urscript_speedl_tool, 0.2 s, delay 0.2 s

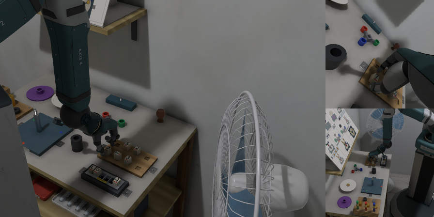R -138 747 814, 6 100 -1, 52 -2 85, 19, tips 15 23 125, 15 71 126, 6 43 74. Camera 785, 3 59 81, 100 -4 0

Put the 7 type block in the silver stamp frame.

speedl(in_tool([0.000, 0.000, 0.000, 0.00, 0.00, 0.00]), a=5)
rq_move(218)
set_thumb([-0.004, 0.032, 0.000])
set_index([0.000, -0.032, 0.001])
set_middle([0.000, 0.000, 0.000])
